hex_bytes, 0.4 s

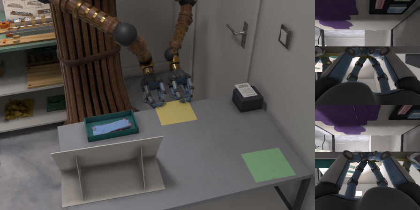R -9 1292 1614, 23 50 -83, 77 -61 -15, 10, tips 0 -15 177, 13 0 176, 0 15 176, -15 0 176. L 137 1292 1650, 23 50 -83, 58 61 53, 9, tips 0 11 177, 12 -1 177, 0 -17 177, -18 0 176. Base. Camera 1296, 0 62 78, 100 1 0

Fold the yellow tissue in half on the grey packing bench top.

7F67FB7F7800800800F4C80081180380D80280F7FE7FD8117F080A80F7FD7F97FB800800800F3F80081E82382F80B8387FF7EB8258057FC833800800800
